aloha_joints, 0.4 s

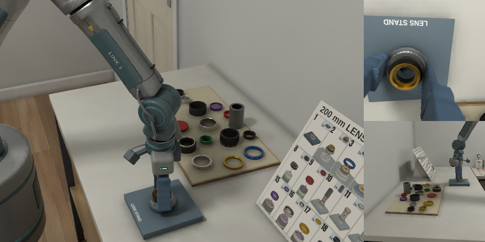R joints 35 34 112 9 37 -27, 446 -264 49, 2 10 -99, 26 96 11, 54. Torso joints 163. Base. Camera 172 -1038 757, 33 78 -53, 92 -40 0
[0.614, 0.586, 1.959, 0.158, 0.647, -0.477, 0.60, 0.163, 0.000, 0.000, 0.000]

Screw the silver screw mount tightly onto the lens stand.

[0.620, 0.585, 1.962, 0.172, 0.545, 0.488, 0.46, 0.163, 0.000, 0.000, 0.000]
